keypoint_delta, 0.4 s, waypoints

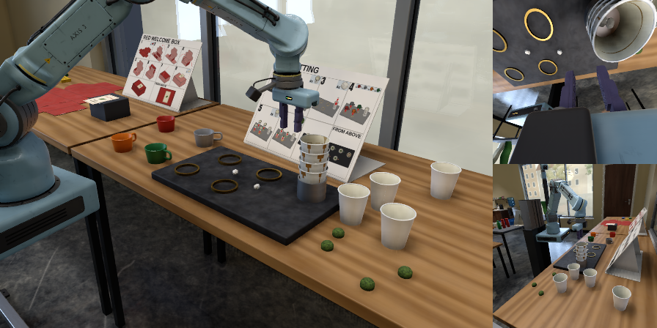R 90 325 953, 1 100 0, 72 0 -70, 30. Base. Camera 505, 0 41 91, 100 1 0

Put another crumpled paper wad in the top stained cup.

R427607523498499500498499500
